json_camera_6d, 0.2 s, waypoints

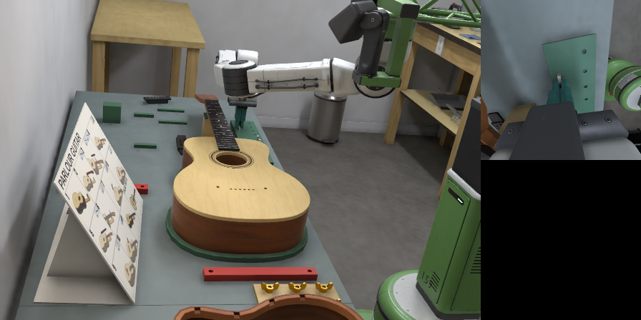R -4 -127 2049, -12 90 41, 98 4 20, 5. Base. Camera 1624, 12 -90 -41
{"arm": {"position": [-0.004, -0.127, 2.049], "rotation": [-0.162, -0.427, 0.890, 0.979, 0.043, 0.199], "gripper": 0.005}, "base": [0.000, 0.000, 0.000]}

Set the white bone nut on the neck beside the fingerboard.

{"arm": {"position": [-0.001, -0.154, 2.037], "rotation": [-0.155, -0.427, 0.891, 0.980, 0.047, 0.192], "gripper": 0.000}, "base": [0.000, 0.000, 0.000]}
